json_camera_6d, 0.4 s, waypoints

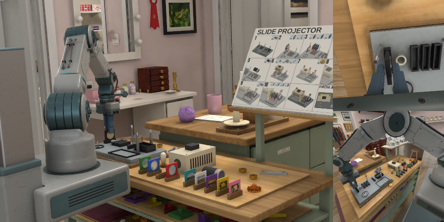R -240 80 2064, 5 99 16, 67 9 -73, 14. Base. Camera 505, -5 -98 -17
{"arm": {"position": [-0.240, 0.080, 2.064], "rotation": [0.737, -0.147, 0.659, 0.673, 0.087, -0.734], "gripper": 0.014}, "base": [0.000, 0.000, 0.000]}

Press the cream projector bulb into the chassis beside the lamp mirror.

{"arm": {"position": [-0.228, 0.051, 2.041], "rotation": [0.737, -0.147, 0.659, 0.673, 0.088, -0.734], "gripper": 0.018}, "base": [0.000, 0.000, 0.000]}
